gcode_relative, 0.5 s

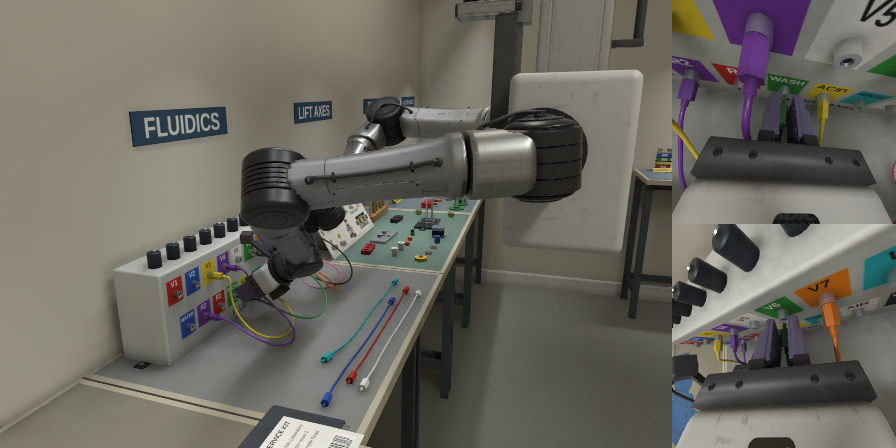R 624 -14 149, 82 25 -52, 0 -90 -43, 13. L 624 72 71, 82 0 -57, 1 -100 0, 13. Base. Camera 52 976 494, 35 -90 -25, -93 -36 -2

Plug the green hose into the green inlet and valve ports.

T1 G91 G1 X11.9 Y0.0 Z-1.0 A0.0 B0.0 C0.0 S0.2
T2 G91 G1 X17.7 Y1.2 Z1.8 A-0.1 B-0.3 C0.0 S0.2
